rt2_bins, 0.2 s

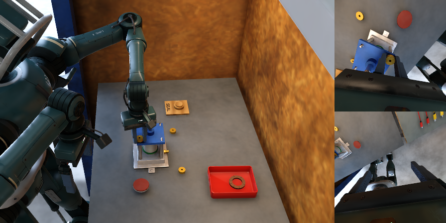R 299 -186 366, 0 0 -100, 0 -100 0, 110. L 362 166 137, 0 0 -100, -88 -47 0, 23. Base. Camera 610 -768 1105, -12 74 -66, 98 17 2

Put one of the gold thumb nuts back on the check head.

0 128 128 128 128 128 128 0 128 128 127 128 128 126 176 128 128 128
